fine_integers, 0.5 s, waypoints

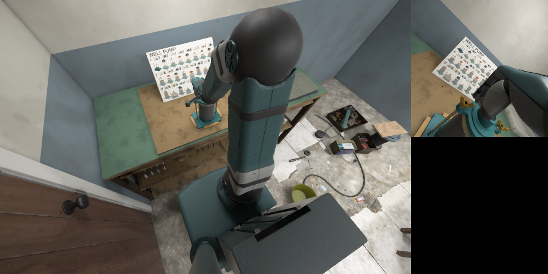R 555 -55 232, 34 -5 -94, 93 -13 34, 0, tips 21 45 80, 17 48 125, 6 44 74. Base. Head -24 60. Camera 0 145 797, 46 -21 -86, -41 -91 0
55524,-5490,23225,21567,18749,3302,0,2070,4459,8031,1717,4791,12455,603,4384,7441,0,0,0,-4254,10420

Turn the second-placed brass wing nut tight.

54186,-6240,21474,21602,18784,3244,0,2062,4449,8024,1708,4773,12478,601,4384,7432,58,0,0,-4247,10266
